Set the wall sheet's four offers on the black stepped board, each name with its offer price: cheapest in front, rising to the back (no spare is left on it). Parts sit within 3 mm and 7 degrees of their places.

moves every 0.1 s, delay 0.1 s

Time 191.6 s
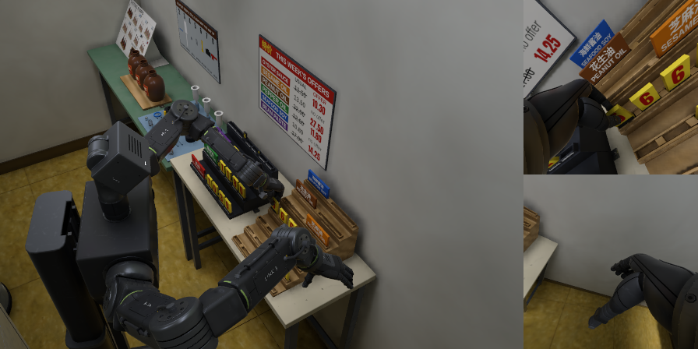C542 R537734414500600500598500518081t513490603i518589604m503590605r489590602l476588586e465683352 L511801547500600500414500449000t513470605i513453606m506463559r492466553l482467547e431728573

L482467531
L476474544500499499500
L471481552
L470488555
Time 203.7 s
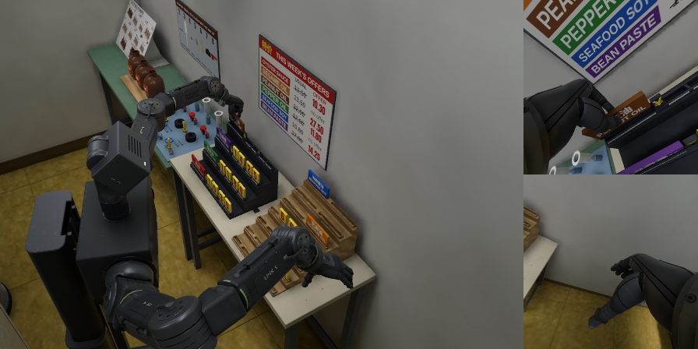C542 R537734415500600500598500518081t513490603i518589604m503590605r489590602l476588586e464683352 L475779645506600495415502447000t513472605i514455606m505463558r491465552l482466547e405730578

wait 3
L499498498
L499498497
hold
hold
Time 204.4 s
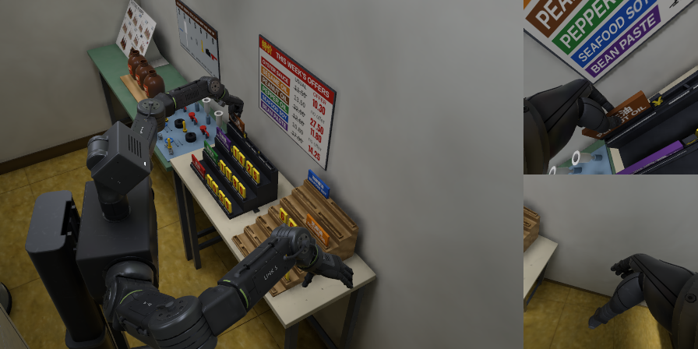C542 R537734415500600500598500518081t513490603i518589604m503590605r489590602l476588586e464683352 L475779644506600495415502447000t513472605i514455606m505463558r491465552l482466547e405730578

hold
hold
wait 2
L500498499501500500500
L500499499502501500500
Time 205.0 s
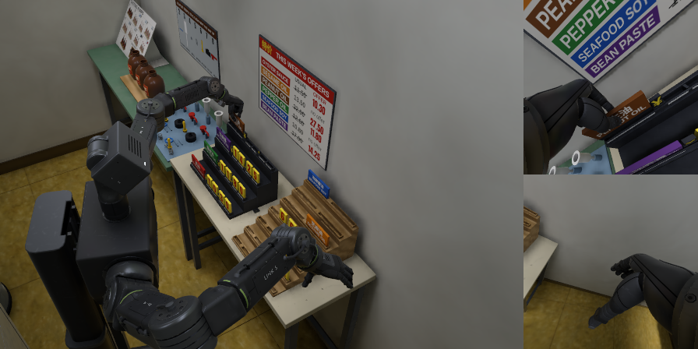C542 R537734415500600500598500518081t513490603i518589604m503590605r489590602l476588586e464683352 L475779644506600495415502447000t513472605i514455606m505463558r491465552l482466547e405730578

hold
L499501498
L499502498
L499502498
